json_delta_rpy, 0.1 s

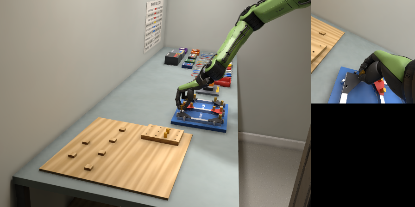R 205 -595 64, 9 -4 -100, 23 -97 6, 1, tips 15 39 124, 25 59 126, 6 52 125, -10 43 56. Base. Camera 1280 227 592, -69 -63 -36, -70 72 7

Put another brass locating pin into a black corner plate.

{"arm": {"position": {"x": 0.1, "y": -0.2, "z": -2.2}, "rotation": {"roll": -0.1, "pitch": 0.1, "yaw": -0.7}, "grip": 0.00}}
